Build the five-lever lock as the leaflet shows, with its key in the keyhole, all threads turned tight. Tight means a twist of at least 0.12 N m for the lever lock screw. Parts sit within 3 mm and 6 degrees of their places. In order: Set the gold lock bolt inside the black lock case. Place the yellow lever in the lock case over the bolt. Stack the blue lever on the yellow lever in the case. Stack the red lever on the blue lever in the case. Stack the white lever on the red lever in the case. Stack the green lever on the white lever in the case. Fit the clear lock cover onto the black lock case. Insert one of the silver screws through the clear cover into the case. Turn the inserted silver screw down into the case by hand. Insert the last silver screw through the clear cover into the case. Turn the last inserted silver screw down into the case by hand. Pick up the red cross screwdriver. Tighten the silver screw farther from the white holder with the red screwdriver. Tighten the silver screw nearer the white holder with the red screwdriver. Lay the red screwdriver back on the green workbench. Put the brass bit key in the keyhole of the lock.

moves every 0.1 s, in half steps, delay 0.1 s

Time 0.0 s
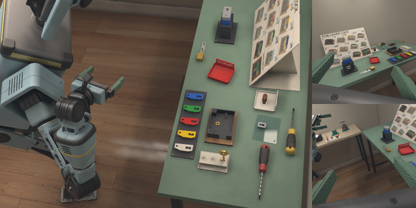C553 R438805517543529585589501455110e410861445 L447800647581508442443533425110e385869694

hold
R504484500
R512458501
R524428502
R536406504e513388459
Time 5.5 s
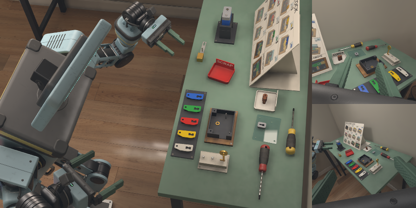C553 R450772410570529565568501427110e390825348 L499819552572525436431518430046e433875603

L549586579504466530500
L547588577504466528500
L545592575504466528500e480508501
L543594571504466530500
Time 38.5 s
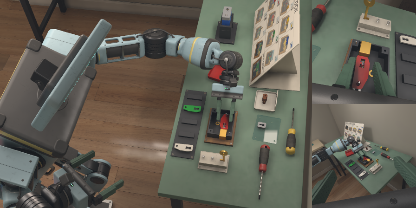C553 R450772410570530565568501427110e390825348 L535862501484565425402499520034e475834577

L479430481498446500500e471468576
L464442472498444500510e470460568
L454460467498446500500
L450472467498452500500
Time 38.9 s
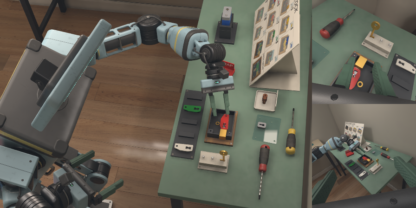C553 R450772410570529565568501427110e390825348 L531848497512565425401500484039e470827591

L452486469498456502500
L452494469500456502500
L452502469500454502500e507494489
L450510469498452500500
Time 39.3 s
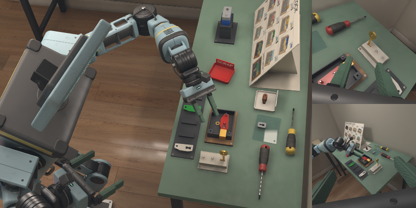C553 R450772410570530565568501427110e390825348 L519844489540565435415501448044e468821595

L450518469498450500500
L446530469500444500500
L446542469500438500500
L450556473498436500500e539526391
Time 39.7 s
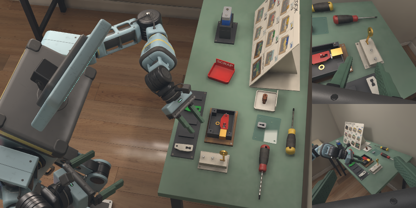C553 R450772410570530565568501427110e390825348 L509848484559565452436501423044e473823587

L459562479498440500500e531530390
L471550488500456500500e519522417
L486532497500474500500e509506453
L496514502500488500500
